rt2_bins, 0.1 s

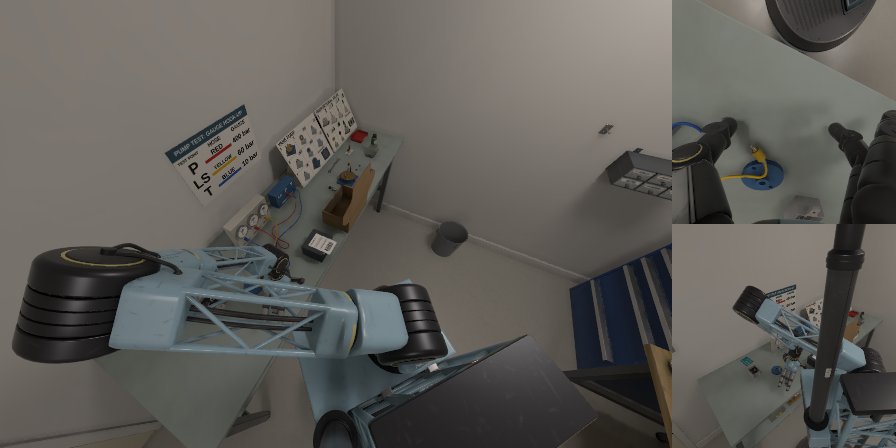R 407 263 46, -3 9 -100, -87 49 7, 125, tips 0 -76 176, 30 124 158, 0 73 179, -30 125 157. Base. Camera 9 176 986, 56 -23 -80, -38 -93 0

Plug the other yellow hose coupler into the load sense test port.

0 128 128 133 128 128 128 68 128 131 128 128 128 128 128 125 128 128 128 128 128 128 128
